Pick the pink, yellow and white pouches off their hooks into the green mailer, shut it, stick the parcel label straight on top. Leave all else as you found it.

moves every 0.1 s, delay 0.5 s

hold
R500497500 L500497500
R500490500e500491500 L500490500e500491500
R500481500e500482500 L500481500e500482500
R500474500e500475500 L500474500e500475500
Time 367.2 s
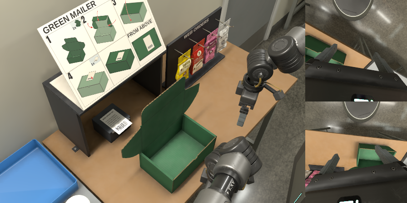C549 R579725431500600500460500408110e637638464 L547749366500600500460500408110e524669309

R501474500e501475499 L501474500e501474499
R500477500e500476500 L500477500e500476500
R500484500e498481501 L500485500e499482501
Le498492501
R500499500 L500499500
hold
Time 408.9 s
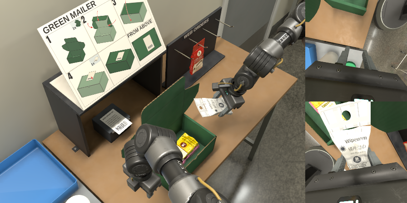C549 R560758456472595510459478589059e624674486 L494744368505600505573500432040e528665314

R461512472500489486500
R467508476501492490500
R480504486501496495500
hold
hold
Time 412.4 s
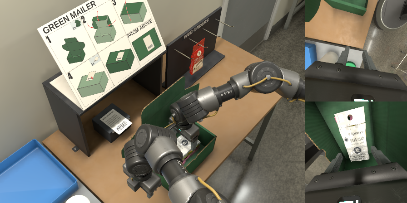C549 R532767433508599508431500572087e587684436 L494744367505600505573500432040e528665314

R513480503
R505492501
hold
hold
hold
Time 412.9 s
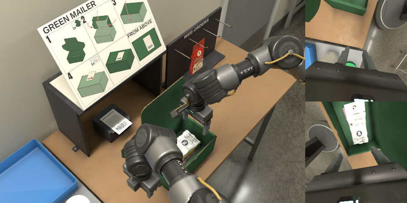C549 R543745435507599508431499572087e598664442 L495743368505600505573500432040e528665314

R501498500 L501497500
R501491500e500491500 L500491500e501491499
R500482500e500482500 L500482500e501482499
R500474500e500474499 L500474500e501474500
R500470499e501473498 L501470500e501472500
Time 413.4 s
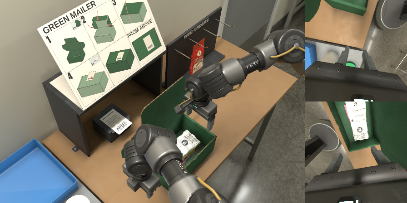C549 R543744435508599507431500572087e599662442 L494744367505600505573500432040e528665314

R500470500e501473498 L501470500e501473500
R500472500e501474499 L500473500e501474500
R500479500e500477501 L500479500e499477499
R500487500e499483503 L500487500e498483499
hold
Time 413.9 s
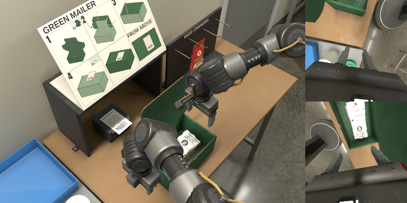C549 R543735435508599508431500572087e599654442 L494735367505600505573500432040e528656314

L500500500
hold
hold
hold
B500500498
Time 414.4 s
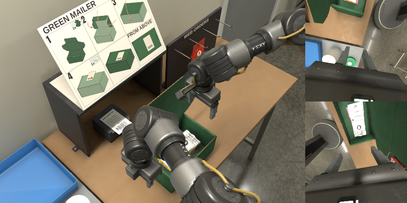C549 R543726435508599507431500572087e599645442 L495726367505600505573500432040e528647314

B503500487
B507500470
R501500503 L500500503 B510500455
B511500451
L501500504 B509500459
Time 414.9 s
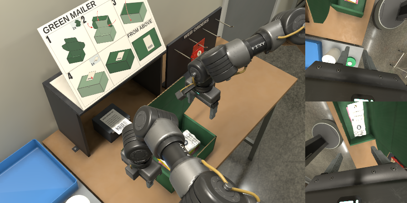C549 R543726435508599507431500572087e599645442 L494726368505600505573500432040e528647314

B505500477
R500498495 L500499495
R499498494
L499499496
hold
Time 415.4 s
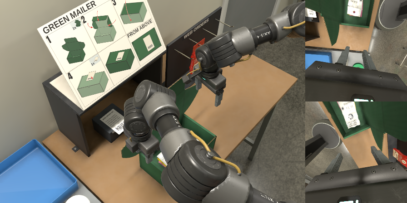C549 R552727454509599506442500581087e609645452 L495726394505600504563499422040e520647335

hold
hold
hold
hold
hold
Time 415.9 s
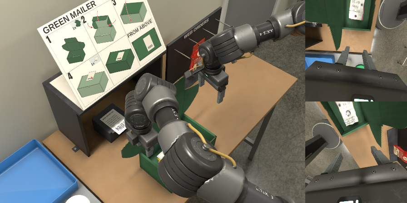C549 R553726454509599506443500582087e610645453 L495726395505600504562500422040e520647336

hold
R501502512498497502460 L493501509500498500500
R499503523496494504460 L485502517500495500500
R486505535494490507460 L476505526500492500500
R470505538493487508466 L473506532500491500500
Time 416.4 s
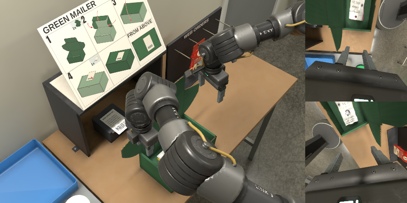C549 R553726454509599506443500582087e610645453 L495726395505600504562500421040e520647337

R463505534493488508500 L473506530500492500500
R467503526495490507500 L477505524500493500500
R480501515497494505500 L486502514
R492499506
hold
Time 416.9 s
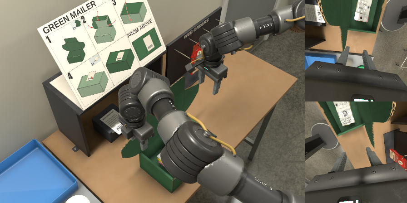C549 R549728465501600500434501575046e611648459 L487727403506600504568499427040e522651350

hold
hold
hold
hold
L501500500500500501500
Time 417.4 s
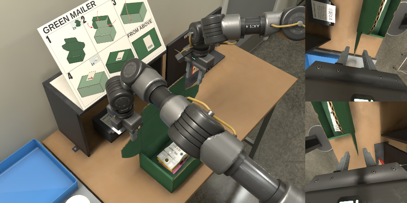C549 R540729472495600495427500568040e607653458 L482728410505600505573499431040e526657363

hold
hold
hold
hold
hold
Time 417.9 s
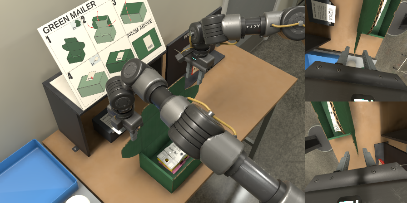C549 R540729472495600495427500568040e607653458 L481729410505600505573500431040e526657363

L500499500
R500500500
hold
R500501500
hold
hold
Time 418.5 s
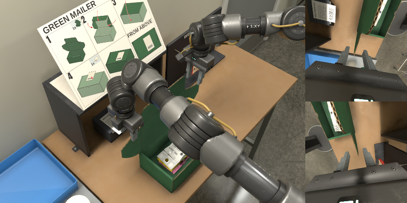C549 R540729472495600495427500568040e607653458 L481729410505600505573500431040e526657362

R500506499500500500484 L501506500500500500485
R500513499 L501514500
R499522499 L502522501
R498525499 L501525501501499500500
R498525499 L501524501
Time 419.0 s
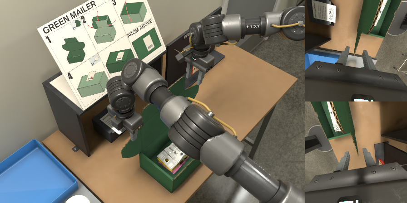C549 R540729472495600495427500568040e607653458 L481728410505600505573500431040e526657362

R499519499 L501519500
R500511499 L501511500
L501504500
R501500500501500501500
R501500500501500501475 L501500500500500500475
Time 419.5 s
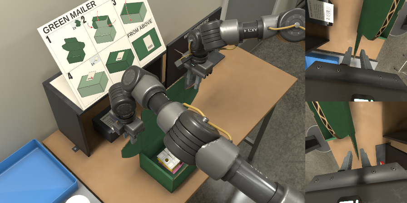C549 R539739471495600495427500568024e606658460 L482739410505600505573500432025e522661359

L500500500
hold
hold
hold
hold
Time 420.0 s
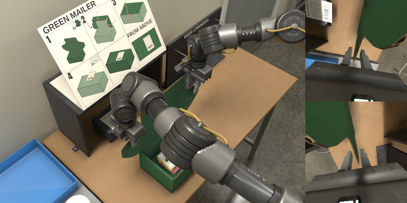C549 R539741471494600496427499568024e607659462 L482741410504600506573501432025e521662359

hold
R499500500500500500500
hold
hold
hold
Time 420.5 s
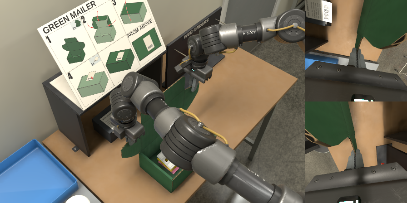C549 R539741471494600495427499568002e607659462 L482741410504600506573501432002e521663359

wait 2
R502499498500505500500 L502500498500495501500
R504499496500511500500 L505500496500489501500
R506499494501517501500 L507500495501483501500
R507500492500520501500 L508500494501480500500
R506500491500522501500 L509500495501479500500
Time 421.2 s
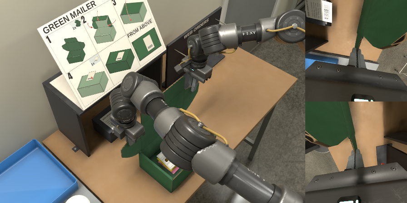C549 R539741471494600495427499568002e606660461 L482741410504600506573501432002e521663359

R505500491500522501500 L509500495501478500500
R505500491500522501500 L510500496501478500500
R505500490500522501500 L510500496501478500500e496496486
R504500490500522501500 L511500497501478500500
R503500490500522501500 L511500498501478500500
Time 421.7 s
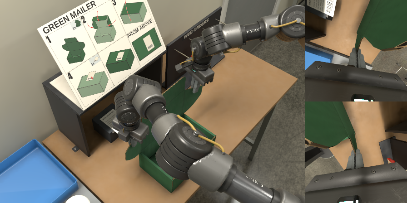C549 R542741468492600498447498585002e609659465 L485741408501600507588502453002e518662351

R502500490499522501500 L511500499501478500500
R501500489499522501500 L510501499501478500500e499496492
R501500489500522501500 L510500500502479500500e500494494
R501500489500521501500e498497495 L511500500502479500500
R500500489500521501500e498496494 L511500501502478500500
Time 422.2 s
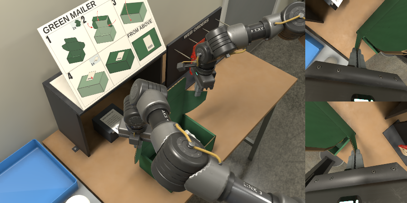C549 R544741464490599502484497599002e611659468 L490741406498600509600503491002e515661344

R499500490499521501500e496498494 L510500502502478499500
R498500490499522501500e495500494 L510501503502479499500e501497500
R498501490499522501500e496497491 L510501503502479500500e502495501
R498500490500522501500e495497490 L510501504502479500500e502497501
R497500490500521502500e494500491 L510500504502479500500
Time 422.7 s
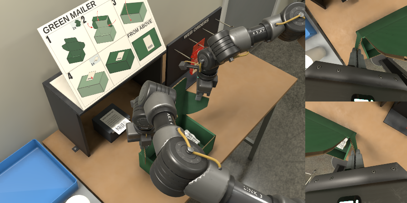C549 R544742459489599505516497599002e611659468 L494741406494599510597503523002e515660341

R497501490500521503500e494501493 L509501504503479500500
R497502490501520504500e497496493 L510502503504479501500
R501504489504518507500e499496496 L511505500507482504500
R505506487506515510500e501497500 L514507496510485507500
R509510486509510513500 L515510492512491511500
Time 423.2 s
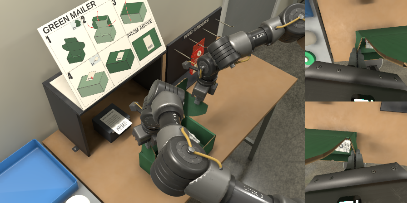C549 R543742454489599509553498585002e608659464 L499741408491599510581502558002e515660342

R512512486512505514500 L514513489514495513500
R513515487514501515500 L513516488515498515500
R512517487514500515500 L512518488515500515500
R511519489514500515500e485504477 L512520489514500515500
R511519490514501515500e480501463 L511520490514500515500
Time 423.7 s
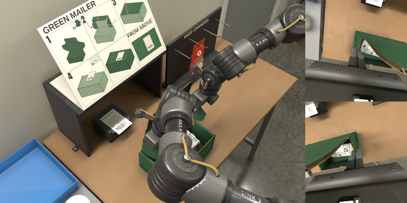C549 R544745449477595522572501570002e608658463 L505744407477595521565500576002e513662336

R509517492513500513500e479503458 L509519492513500513500
R507515493511500511514 L507516493511501511500
R504510496507500507500 L504511496
L502505499502500503500
hold
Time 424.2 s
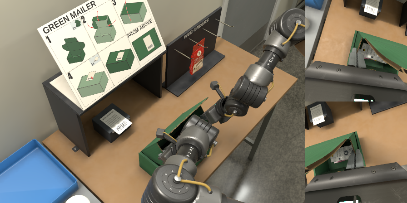C549 R549752444457580541572503570002e603659456 L510752402456580540565497576002e509669329

hold
L500501500
hold
hold
hold
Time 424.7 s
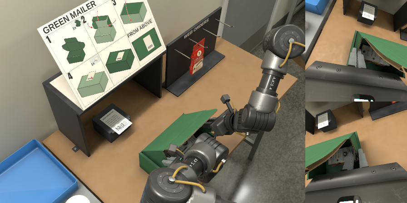C549 R551756442448571549571504570016e598662446 L512756400448570548565496576002e508675332

R504495498
R508489494499500500500
R512483490495502502500e508476496
R514480489490505504500e513469498
R515478490485507505500e519468510
R516478491481508506500e524473524
R515477496479508506500
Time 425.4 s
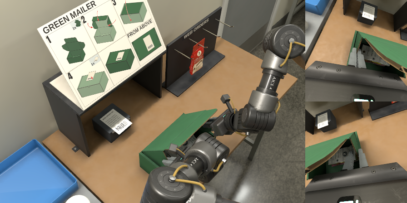C549 R552755442449571549571504570016e599660445 L512756400448570548565497576002e508675332

R514476500479508507500
R513474503480508507500
R512475503480508507519
R512475503480508506500
R511474502480509506500
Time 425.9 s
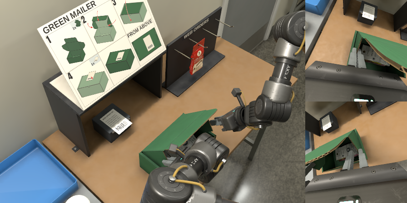C549 R558746437447576538576523561016e607647451 L512756400448570548565497576002e508675332

R508474499480509506500
R503474494480508507500
R494479488480508507500
R486484482480508507500e510504512
R480491478480508506500
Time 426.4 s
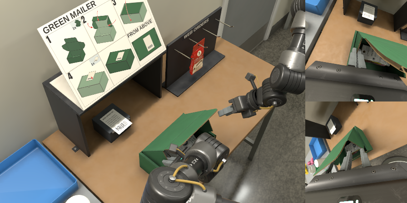C549 R565732438442579518579550536035e625641471 L512756400448570548565497576002e508675332

R477494477480508506500
R477496477480508507500
R477496478480508507500
R478496478480508507500
R477496478480508507500
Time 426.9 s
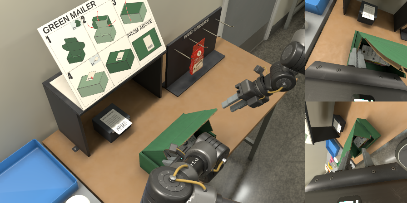C549 R563724433435576503576565509035e633642479 L512756400447570548565497576002e508675332

R478496477480508507500
R478496478481508507500e487520501
R481496480482508506500e487518499
R484497484485507505500e490517501
R490498491490504504500e495512502
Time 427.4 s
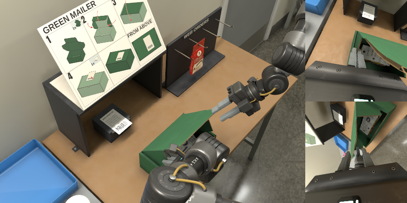C549 R552722422427567488568570477035e628652482 L512756400448570548565497576002e508675332

Re499506502
hold
hold
hold
R497504502500500500490
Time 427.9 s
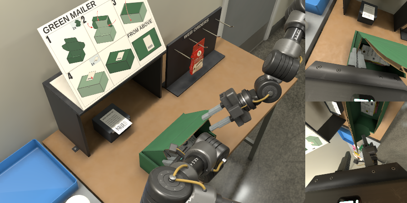C549 R543720413419555481556565449035e623660482 L512756400448570548565497576002e508675332

R494510505
R490516508
R489518510
R490517510
R491514509501501501500
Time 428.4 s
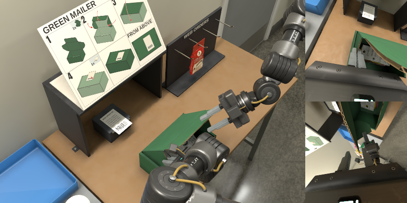C549 R543720413418554480555565448032e623661482 L512756400448570548565497576002e508675332

R495508504
hold
hold
R500500500500500500475 L500501500500500499514
hold
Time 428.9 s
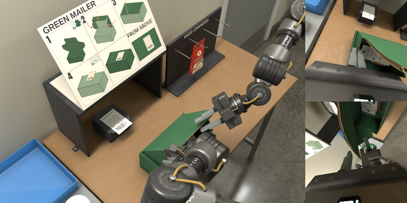C549 R538728417418554480555565448025e622670485 L512756400448570548565497576002e508675332

hold
hold
R500501499 L500500500
hold
hold
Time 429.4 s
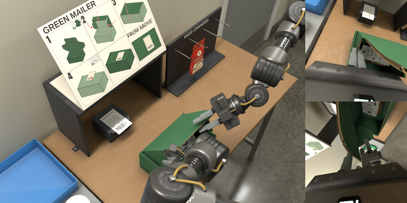C549 R538728417417553481554566448014e622671485 L512756400448571548565497576015e508675331

hold
L507489494
L511478487
L505470480499503496500
L491473476498506492500
L472482475497509487500e496511399
